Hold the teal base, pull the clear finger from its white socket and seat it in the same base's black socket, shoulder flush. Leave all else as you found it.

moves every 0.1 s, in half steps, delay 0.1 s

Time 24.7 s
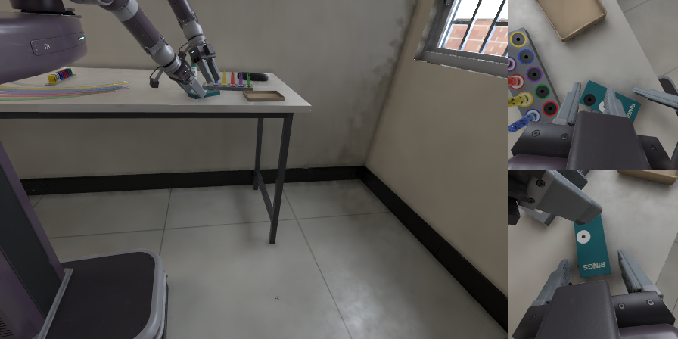C531 R449566495544576547573500432078e414487407 L465556509544587477453501412040e415455481

Re498528488
R496484495
R494466490
R490444480
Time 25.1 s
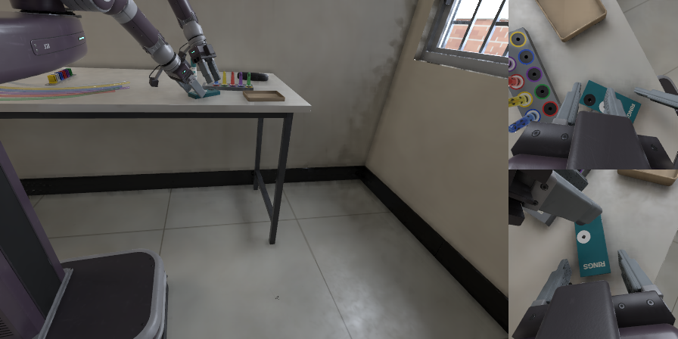C531 R449564494544576548573500432078e414490405 L465556509544587477453501412040e415455482

R486428469 L499496496
R485426446496502501500 L499482492
R490432418494502507500 L499466487
R497452398491504510500 L504456473501496504500
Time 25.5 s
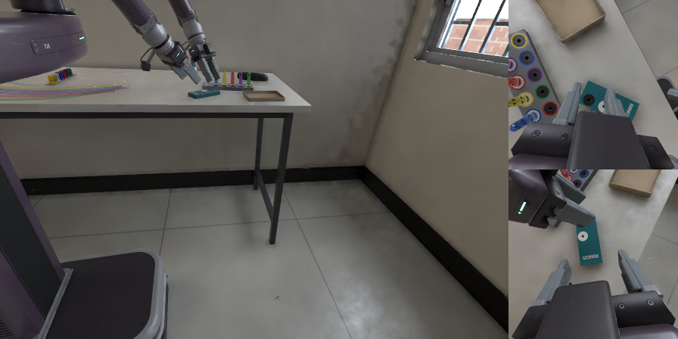C531 R446550486543577547573500432078e412473400 L465554509544587477453501412040e415454481

R504470389488506513500 L510456453501490508500
R510486382484508515500 L511466440502484512500
R514494381484508515500 L511478434501480515500
R517500382485508517500 L510486432502478516500
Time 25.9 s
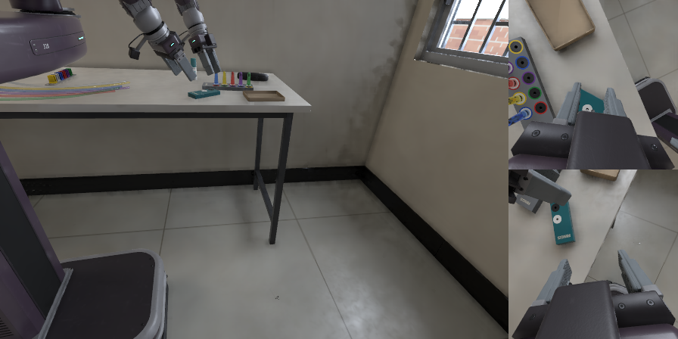C531 R447544463537584539571502429078e414455387 L467546499540590482461499408040e416443473

R519504383485508517500 L509494430502478516500
R521508383484506515500 L509498428502478516500
R521510383484506515500 L507502429502478516500
R524510384485508517500 L507504429502480516500
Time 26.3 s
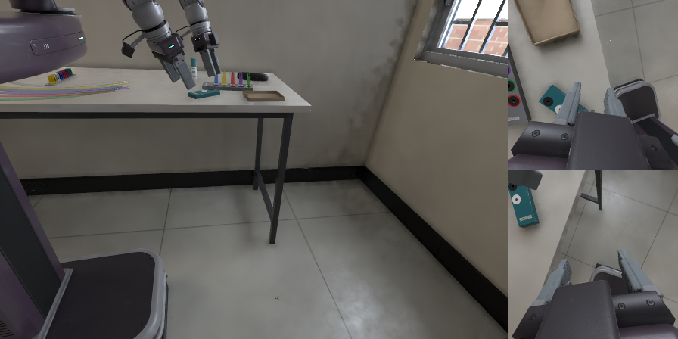C531 R452545438529591530567502426078e418443377 L470545484531594490477497403040e420436463

R526512385485508517500 L505506429502480516500
R527512387484506515500 L506508431501478515500
R526514385484506515500 L505510429501478515500
R527514387485506517500 L503512430500478517500
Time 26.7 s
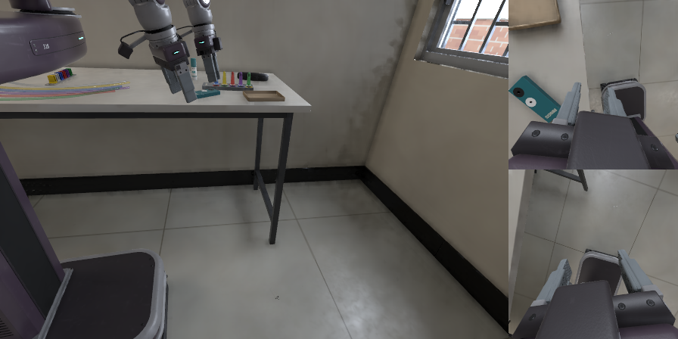C531 R458548415520596519563502423078e425435371 L471547469521598496494497400040e426432453

R529514386485508517500e555478481 L503512430500478517500e520500479
R530514388486508514500 L503512430502478516500
R530514388486506514500 L502512428504476516500
R529512397486506514500 L501512435501478515500
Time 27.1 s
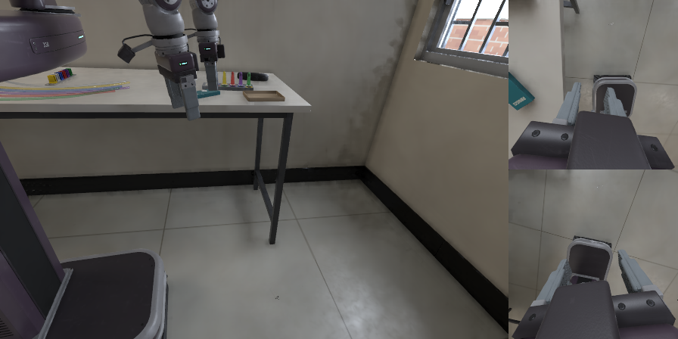C531 R464551391509599509559502419078e435431366 L472550454509600499510498401040e434432444

R525510409487506511500 L500512444501482513500
R520508430490504508500 L501508457501486508500
R514506447491502505500 L499506468500490506500
R507502469 L499502481500494504500
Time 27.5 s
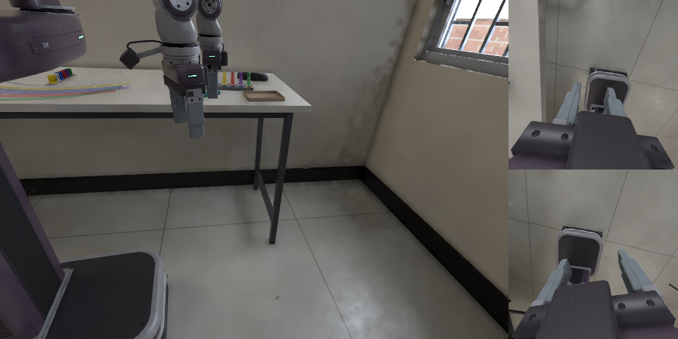C531 R469553374501600502557501418078e443432358 L473553443501600501522501403040e438434436

R502500489496502501500
hold
hold
L497500499
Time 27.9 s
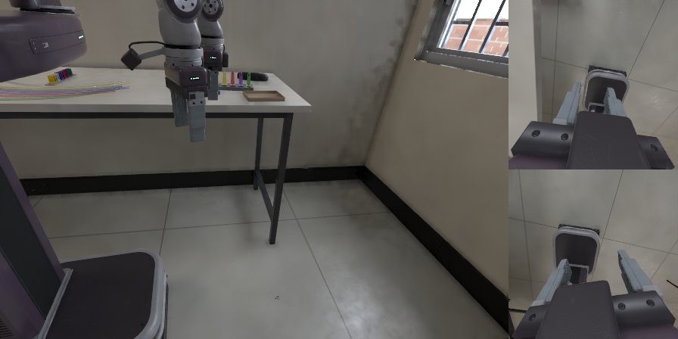C531 R470554371500600500556500417078e445432357 L473553442499600501524501403040e439435434

hold
hold
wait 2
R498500501
R498504501 L498502501
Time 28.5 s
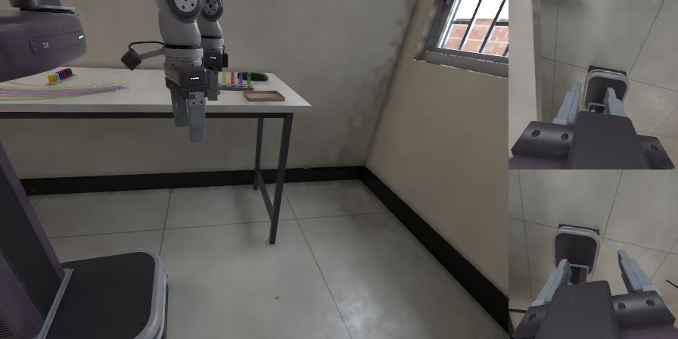C531 R470554371500600500556500417078e445432357 L473553442499600501524501403040e439435434

R499510498e499512498 L498508501e505508502
R499516498e499518498 L499516498e505516502
R500522500e503522501 L499522498e504522500
R497524499e505524502 L499524498e504526500
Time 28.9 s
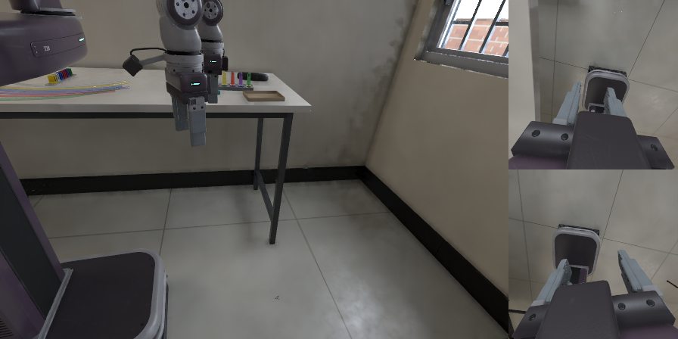C531 R470557371500600500556500417078e445435357 L473556442499600501524501403040e440437435

R497522499e503522501 L498522501e503522501
R497518499e500520500 L497520499e503520501
R498514501e500518500 L497514499e500518500
R500516500e500520500 L497516499e500520500
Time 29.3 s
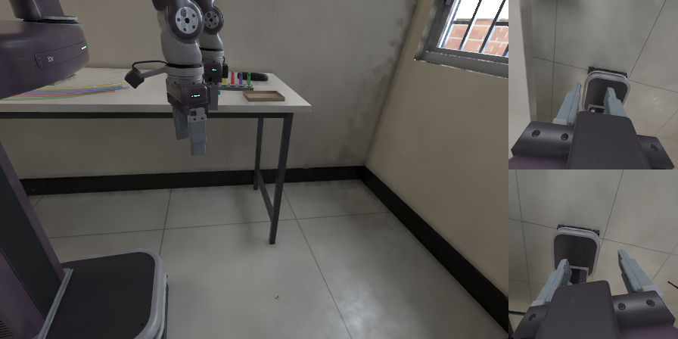C531 R470562371500600500556500417078e445439357 L473561442499600501524501403040e441441435

R499518498e502520499 L498518501e500520500
R497518499e502520499 L498518501e501520502
R497516499e500518500 L499516498e500518500
R498518501e500520500 L499516498e500520500
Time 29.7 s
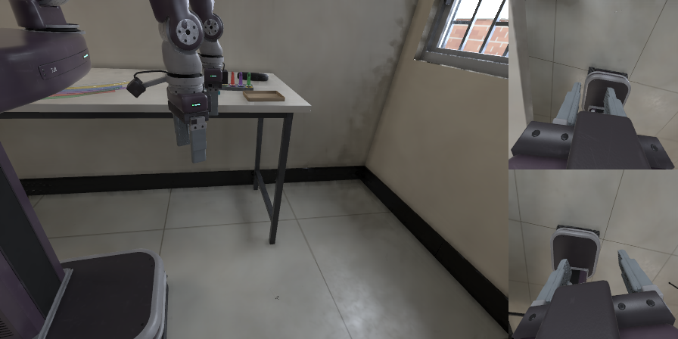C531 R470566371500600500556500417078e446443357 L473565442499600501524501403040e441445435

R499520498e502522499 L497518499e500522500
R499518498e500520500 L498518501e501520502
R498516501e500518500 L497518499e501520502
R498516501e500518500 L499516498e500520500
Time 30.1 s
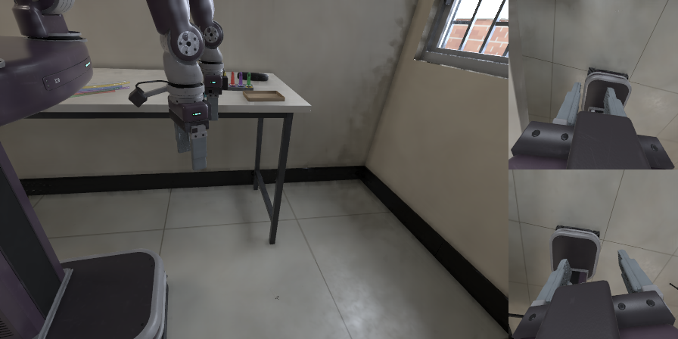C531 R470570371500600500556500417078e445448357 L473570442499600501524501403040e441450435

R497520499e502522499 L499518498e500522500
R499520498e502522499 L500518500e501522502
R499518498e502522499 L498518501e501520502
R500518500e500520500 L497518499e503520501
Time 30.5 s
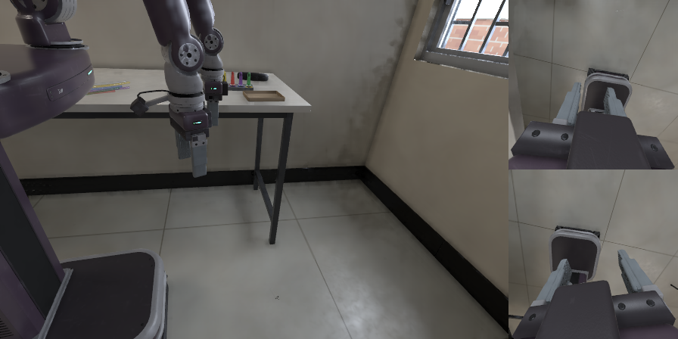C531 R470574371500600500556500417078e445452357 L473574442499600501524501403040e441454435

R498518501e503520501 L497520499e503520501
R497516499e503518501 L499516498e500518500
R497516499e500518500 L500516500e500518500
R497516499e500518500 L497514499e500518500
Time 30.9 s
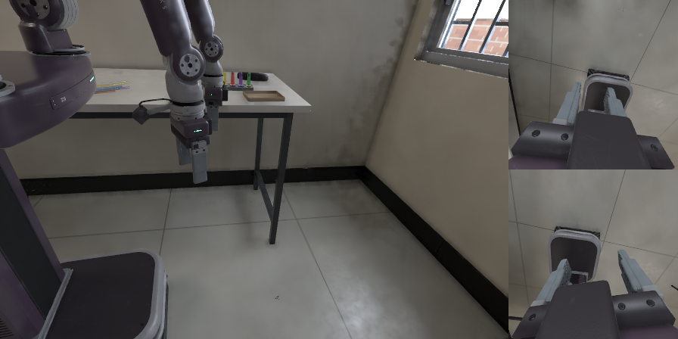C531 R470578371500600500556500417078e446456357 L473578442499600501524501403040e441458435

R500514500e500516500 L497514499e500516500
R500514500e502518499 L497516499e501518502
R497516499e500518500 L500516500e501518502
R497514499e500516500 L500514500e500518500
